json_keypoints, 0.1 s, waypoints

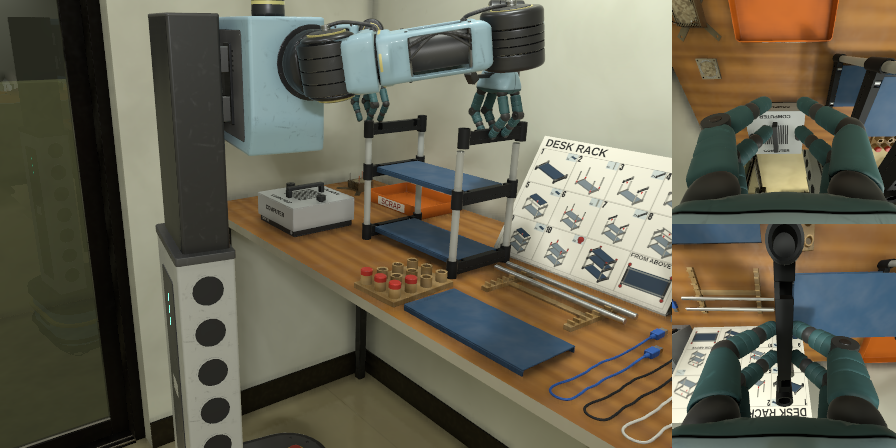R 498 -111 1090, 0 2 -100, -17 99 2, 10, tips 19 -13 130, 19 13 130, -19 13 130, -19 -13 130. L 458 361 1058, 0 0 -100, 16 -99 0, 25, tips 19 21 131, 19 -21 131, -19 -21 131, -19 21 131. Base. Camera -323 -1116 1297, 40 86 -31, 91 -42 1
{"right": {"points": [498.1, -113.3, 1210.4, 500.5, -126.0, 1090.1, 495.6, -96.6, 1090.6], "thumb": [18.6, -12.6, 130.0], "index": [18.6, 13.3, 130.3], "middle": [-18.6, 13.1, 130.0], "ring": [-18.6, -13.0, 129.7]}, "left": {"points": [457.7, 361.1, 1178.0, 461.6, 338.3, 1058.2, 454.4, 382.9, 1057.9], "thumb": [18.6, 20.7, 130.8], "index": [18.6, -20.6, 130.8], "middle": [-18.6, -20.9, 130.9], "ring": [-18.6, 20.6, 131.1]}, "base": [0.0, 0.0, 0.000]}

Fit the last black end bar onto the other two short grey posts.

{"right": {"points": [498.1, -105.0, 1205.9, 499.8, -112.7, 1085.7, 496.5, -93.0, 1086.1], "thumb": [18.6, 2.3, 123.1], "index": [18.6, -12.6, 116.3], "middle": [-18.6, -10.8, 117.1], "ring": [-18.6, 10.0, 117.8]}, "left": {"points": [457.7, 361.1, 1178.1, 461.6, 338.4, 1058.2, 454.5, 382.6, 1057.9], "thumb": [18.6, 19.9, 130.6], "index": [18.6, -20.7, 130.8], "middle": [-18.6, -20.6, 131.3], "ring": [-18.6, 20.4, 130.6]}, "base": [-0.1, -0.3, 0.000]}
